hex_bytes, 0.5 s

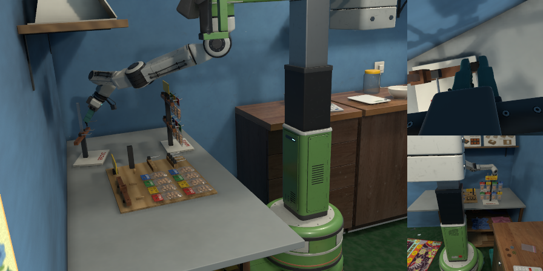R -625 478 1971, -58 81 -3, -4 1 100, 13. Base. Camera 1459, -2 29 96, 100 6 0

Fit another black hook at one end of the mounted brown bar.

77E7FF8DE800800800EA9800800800
